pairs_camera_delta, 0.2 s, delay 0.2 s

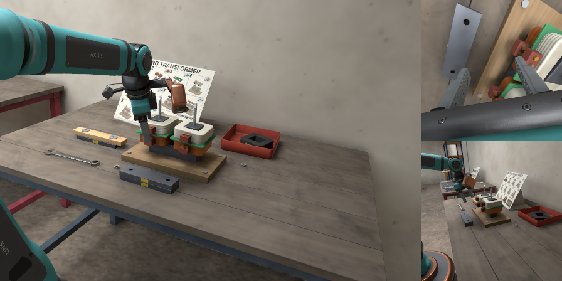R -195 -28 973, 4 81 59, -24 -57 79, 68. Camera 520, 8 -92 -39

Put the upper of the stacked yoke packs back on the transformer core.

position x=-4 y=+56 z=-21 rotation rx=-13.3 ry=+27.8 rz=+23.0
